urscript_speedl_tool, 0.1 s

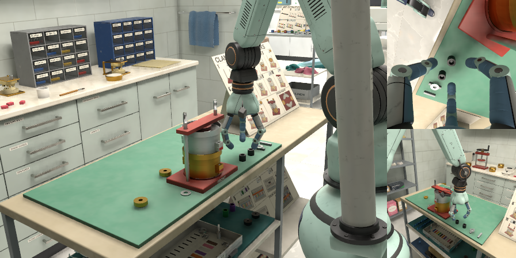R 124 432 1133, 0 100 1, -80 -1 60, 58, tips 0 -37 147, 32 18 147, -32 19 146. Base. Camera 499, -1 32 95, 100 4 0

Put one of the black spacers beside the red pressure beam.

speedl(in_tool([-0.003, 0.001, 0.044, 0.00, 0.00, 0.00]), a=5)
rq_move(174)
set_thumb([0.000, 0.113, -0.001])
set_index([-0.093, -0.046, 0.003])
set_middle([0.091, -0.046, 0.000])
set_base([0.000, 0.000, 0.00])
